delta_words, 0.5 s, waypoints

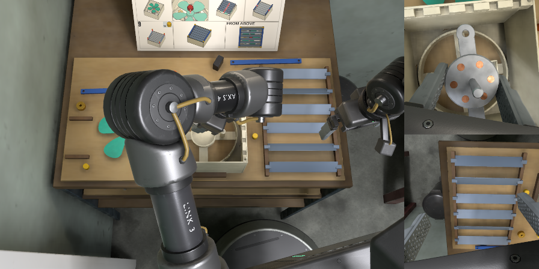R 328 789 277, 0 100 0, -97 0 -25, 110. L 11 892 341, -36 93 13, 33 0 94, 59. Base. Camera 1045, 1 95 31, 100 -1 0

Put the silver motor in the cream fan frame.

R left 1 away 1 L right 7 down 79 near 5 tipaway 0 close 10 B500500500
